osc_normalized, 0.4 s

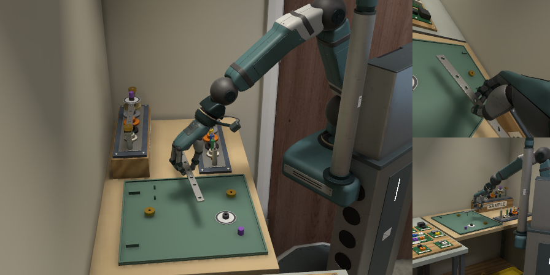R 211 509 889, 4 0 -100, 26 97 1, 14, tips 14 31 125, 25 62 126, 7 59 126. Base. Camera -690 1231 1641, 65 -57 -49, -66 -75 0

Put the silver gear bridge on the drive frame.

[0.273, -0.533, 0.092, -0.019, -0.056, -0.144, 1.00, 0.000, 0.000, 0.000, 0.000, 0.000, 0.000, -0.001, -0.007, 0.001, 0.000, 0.000, 0.000]
